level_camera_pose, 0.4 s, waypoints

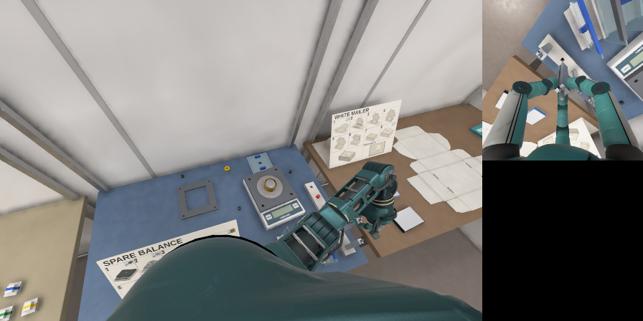R 429 688 227, 0 100 0, -53 0 85, 16, tips 0 -16 152, 13 8 151, -15 9 152. Base. Camera 875, 0 81 59, 100 0 0
R607672307500600500447500585016t500500500i500500500m500500500 B500500500

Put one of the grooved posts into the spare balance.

R594670315500600500418500557001t500512494i485492491m516490490
